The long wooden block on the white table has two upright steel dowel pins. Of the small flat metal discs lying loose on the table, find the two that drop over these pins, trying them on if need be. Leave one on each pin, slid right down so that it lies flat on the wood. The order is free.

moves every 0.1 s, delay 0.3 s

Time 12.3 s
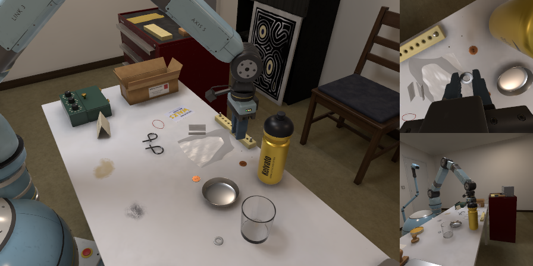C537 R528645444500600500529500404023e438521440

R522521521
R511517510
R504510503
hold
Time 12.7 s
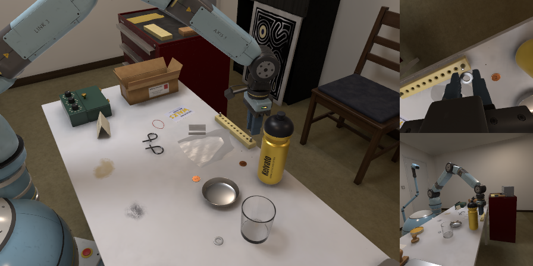C537 R540654457500600500529500404023e447536447

R500499499
hold
hold
R498499499
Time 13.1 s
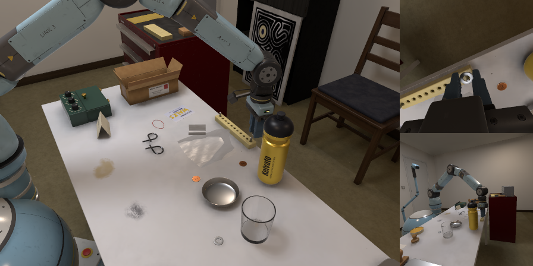C537 R542657458500600500529500404023e449538447

R496500498
R495501498
R495501498
R496501498
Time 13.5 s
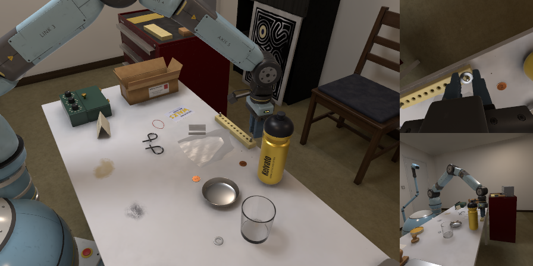C537 R541657458500600500529500404023e448538447

R496501498
R496502499
R497502499
R498503499
